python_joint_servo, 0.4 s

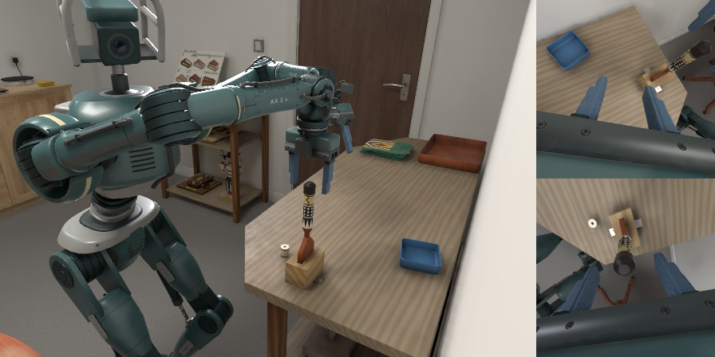R joints 112 -4 -101 59 116 -91 163, 496 66 261, 0 1 -100, 98 -20 -1, 73. L joints 132 64 -122 105 -63 53 -14, 513 243 289, 44 -47 -77, -73 -68 0, 49. Torso joints 343. Base. Camera 738 -661 608, -39 83 -40, 90 43 1
right.servo_j([1.963, -0.065, -1.759, 1.032, 2.022, -1.591, 2.841])
right.gripper.move(0.073)
left.servo_j([2.311, 1.119, -2.137, 1.830, -1.097, 0.928, -0.240])
left.gripper.move(0.049)
torso.move(0.343)
base.move(0.000, 0.000, 0.000)

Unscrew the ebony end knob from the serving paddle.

right.servo_j([1.945, -0.060, -1.765, 1.050, 2.009, -1.572, 2.850])
right.gripper.move(0.040)
